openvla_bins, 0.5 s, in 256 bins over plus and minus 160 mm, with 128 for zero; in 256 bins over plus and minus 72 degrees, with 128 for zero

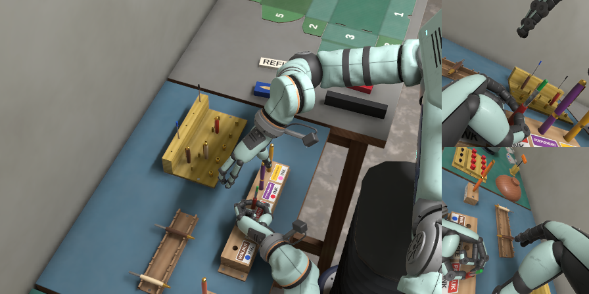R 55 55 1213, 0 62 79, -88 37 -29, 81, tips 13 -11 103, 18 87 105, 4 89 105. L 73 118 1288, 13 -61 78, 99 10 -9, 0, tips 15 -30 90, 16 -48 92, 5 -38 54. Base. Camera 1999, 0 -62 -78

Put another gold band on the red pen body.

100 119 136 128 124 122 149 128 146 129 128 112 128 128 111 128 128 128 128 128 128 128 0 128 128 128 128 128 128 128 128 128 128 128 128
